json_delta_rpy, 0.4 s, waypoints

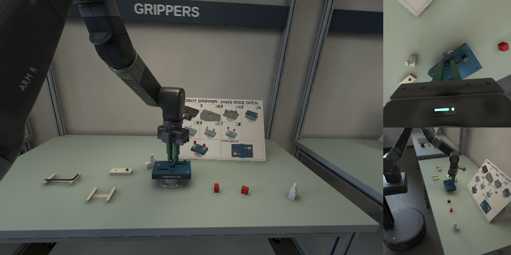R 578 -211 79, 0 0 -100, -51 -86 0, 16. Base. Camera -1 -278 396, 95 0 -32, 1 -100 4

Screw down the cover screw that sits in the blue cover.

{"arm": {"position": {"x": 0.4, "y": 0.3, "z": -0.1}, "rotation": {"roll": 0.0, "pitch": 0.1, "yaw": -0.1}, "grip": 0.00}, "base": {"forward": -0.2, "left": 0.2, "turn_left": 0.0}}
